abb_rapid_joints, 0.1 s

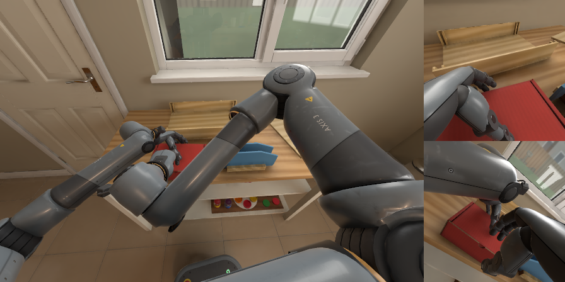R joints 98 30 -94 132 52 -102 136, 418 73 155, 19 -3 -98, 96 -21 19, 48, tips 17 15 123, 26 79 125, 6 79 125, -15 79 121. L joints 40 45 -45 106 62 -56 55, 583 21 78, -26 -52 -82, -96 25 15, 91, tips 17 8 123, 28 -100 125, 6 -100 125, -17 -100 121. Torso joints 609. Base. Camera 129 -18 566, 69 -16 -71, -22 -97 0
T_ROB_R: MoveAbsJ [98.3,30.4,-94.0,132.1,51.6,-102.3,136.0], vmax, fine, tool0;
T_ROB_R: g_MoveTo 48.0;
T_ROB_R: Set_thumb [16.7,14.7,123.5];
T_ROB_R: Set_index [26.5,79.0,124.6];
T_ROB_R: Set_middle [5.6,79.4,124.9];
T_ROB_R: Set_ring [-15.5,79.1,121.0];
T_ROB_L: MoveAbsJ [40.2,45.1,-45.5,106.0,61.9,-56.2,54.6], vmax, fine, tool0;
T_ROB_L: g_MoveTo 91.1;
T_ROB_L: Set_thumb [17.5,7.8,123.2];
T_ROB_L: Set_index [28.4,-99.5,124.6];
T_ROB_L: Set_middle [5.6,-100.1,124.6];
T_ROB_L: Set_ring [-17.4,-100.0,121.2];
Set_torso [608.8];
Set_base [0.0,0.0,0.0];

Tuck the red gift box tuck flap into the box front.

T_ROB_R: Set_thumb [17.1,14.8,123.9];
T_ROB_R: Set_index [26.3,79.2,124.7];
T_ROB_R: Set_middle [5.6,79.9,124.9];
T_ROB_R: Set_ring [-15.5,79.2,121.0];
T_ROB_L: MoveAbsJ [39.6,45.0,-45.8,106.0,61.1,-55.6,54.7], vmax, fine, tool0;
T_ROB_L: g_MoveTo 88.6;
T_ROB_L: Set_thumb [16.9,5.7,124.2];
T_ROB_L: Set_index [28.5,-99.5,124.7];
T_ROB_L: Set_middle [5.6,-99.9,124.5];
T_ROB_L: Set_ring [-17.0,-100.2,121.1];
